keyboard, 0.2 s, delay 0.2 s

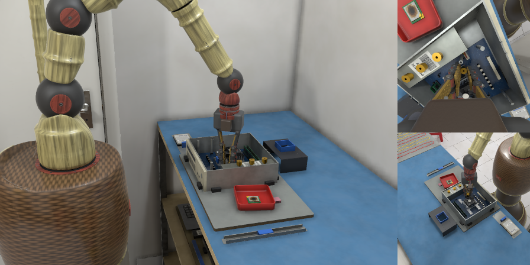R 101 627 1251, 0 100 0, -96 0 29, 17. Camera 686, 0 39 92, 100 -1 0

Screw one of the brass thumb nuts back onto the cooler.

> a7 r2 w2 q9 z14
